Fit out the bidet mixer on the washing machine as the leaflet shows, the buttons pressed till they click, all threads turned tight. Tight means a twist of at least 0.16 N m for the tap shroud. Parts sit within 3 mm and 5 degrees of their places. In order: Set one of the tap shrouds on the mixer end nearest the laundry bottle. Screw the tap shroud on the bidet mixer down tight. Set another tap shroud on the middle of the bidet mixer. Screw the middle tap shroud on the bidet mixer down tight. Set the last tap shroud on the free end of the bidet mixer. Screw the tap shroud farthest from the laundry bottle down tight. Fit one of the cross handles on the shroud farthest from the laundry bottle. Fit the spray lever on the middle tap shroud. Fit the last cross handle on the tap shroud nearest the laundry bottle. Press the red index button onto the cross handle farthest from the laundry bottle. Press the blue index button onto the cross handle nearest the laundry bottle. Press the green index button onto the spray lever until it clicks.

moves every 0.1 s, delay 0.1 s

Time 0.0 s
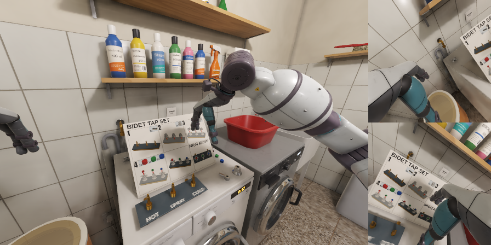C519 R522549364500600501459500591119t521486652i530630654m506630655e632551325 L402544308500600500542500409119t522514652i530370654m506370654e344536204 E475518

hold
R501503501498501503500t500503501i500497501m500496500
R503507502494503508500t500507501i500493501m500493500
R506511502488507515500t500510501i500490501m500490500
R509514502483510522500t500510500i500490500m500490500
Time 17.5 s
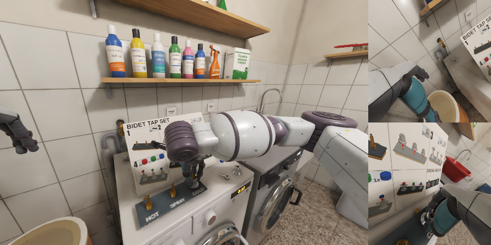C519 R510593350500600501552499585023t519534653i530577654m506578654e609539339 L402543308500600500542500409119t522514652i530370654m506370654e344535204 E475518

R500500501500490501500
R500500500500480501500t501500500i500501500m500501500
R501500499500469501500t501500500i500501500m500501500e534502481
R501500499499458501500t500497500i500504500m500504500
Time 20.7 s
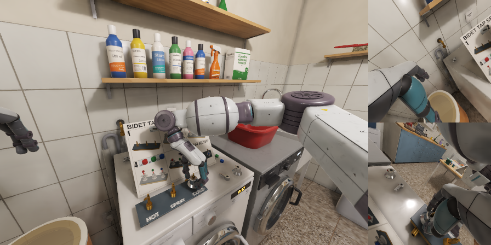C519 R511593350500600500577501436033t521531653i529584655m506584654e593524343 L402544308500600500542500409119t522514652i530370654m506370654e344535204 E475518

Rt500502500i500499500m500499500e499494499
Rt500506500i500495500m500496500e498489498
R500500500500501500500m500496500e498489498
R500500500500502500500t500505500i500495500m500496500e500491498
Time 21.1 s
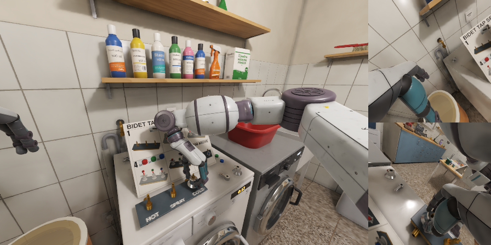C519 R511593350500600501577500436028t521534653i529582655m506582654e593521343 L402544308500600500542500409119t522514652i530370654m506370654e344535204 E475518

R500500500500505500500t500499500i501500500m500495500e501493498
R500500499500509500500t501508498i500494498m500498499
R500500499500520500500t502518495i500489497m500496498
R500500500500531500500t502519495e516505496
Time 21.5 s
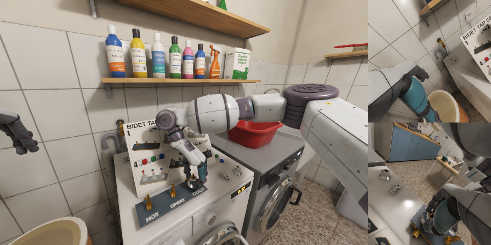C519 R511593350500600501569501428025t521535653i530580654m506580654e593519342 L402544308500600500542500409119t522514652i530370654m506370654e344535204 E475518

R501500499500542501500t502517495
R501500498500549501500t503518495i499488496m500496498
R500500499499553501500t504520494i499487496m500495498e541510485
R500500499499554501500t504523493i499486495m500495498
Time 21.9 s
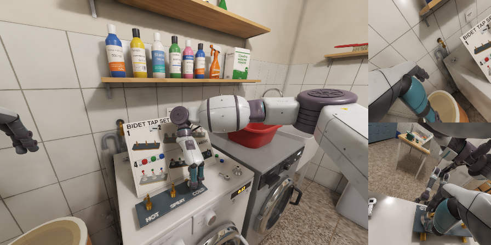C519 R511593350501600501512501401023t520536653i531579654m506579653e603522339 L402544308500600500542500409119t522514652i530370654m506370654e344535204 E475518

R499500498500554501500t504524493i499485496e547508477
R499500498500553501500
R499500499500553502500m501495499
R499500499500553502500
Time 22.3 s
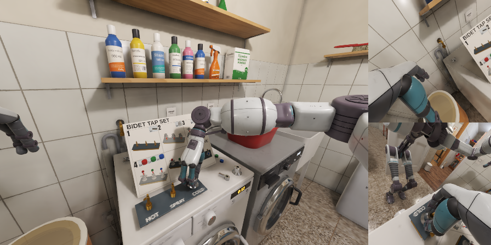C519 R511594349502600500437501422022t520536653i531579655m505578653e621526330 L402544308500600500542500409119t522514652i530370654m506370654e344535204 E475518

R498500499501549502500e541508469
R498501499501544501500
R498501500501540501500
R498501500501537501500
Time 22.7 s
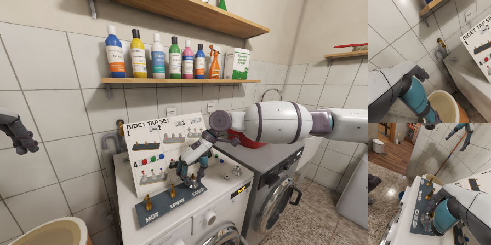C519 R511593349501600500402501482022t520536653i531578655m506578654e638529318 L402544308500600500542500409119t522514652i530370654m506370654e344535204 E475518

R498501500501534501500e516515487
R498501500501534501500e512519491
R498501501501534500500e507516496
R498501501501534500500t506525492
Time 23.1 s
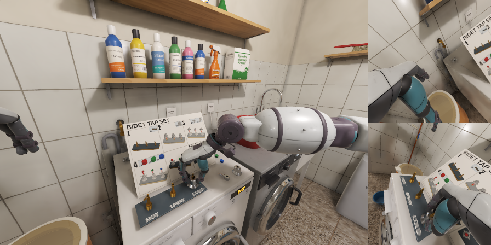C519 R511593349500600500406500533022t520535653i531578654m506578654e645534312 L402544308500600500542500409119t522514652i530370654m506370654e343535204 E475518

R498501501501535499500
R499501502501537499500
R499502502501538499500
R499502502501539499500e474487522
